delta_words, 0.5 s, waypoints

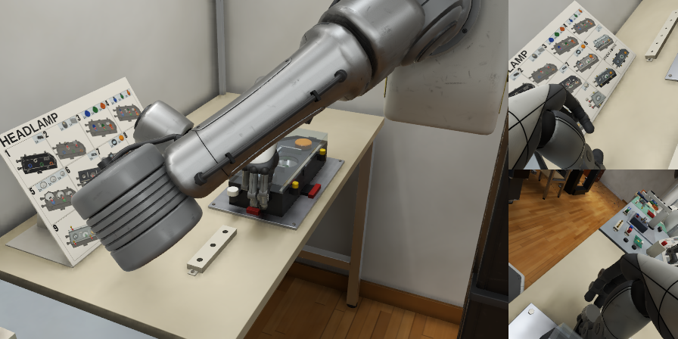R 17 614 1036, -1 100 2, -32 1 -95, 28, tips 15 30 134, 26 74 135, 7 74 135, -11 44 71. L -203 551 897, 0 100 0, 59 0 -81, 13, tips 16 -30 122, 18 -72 123, 7 -47 80, -11 -44 71. Base. Camera 694, 0 47 88, 100 1 0

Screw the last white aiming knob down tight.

R left 1 up 2 away 2 tipnear 1 ccw 65 tipright 1 close 3t500498500i500495500m500496500r500500500 L right 0 close 1t500500500i500500500m500500499r500500500 B500500500
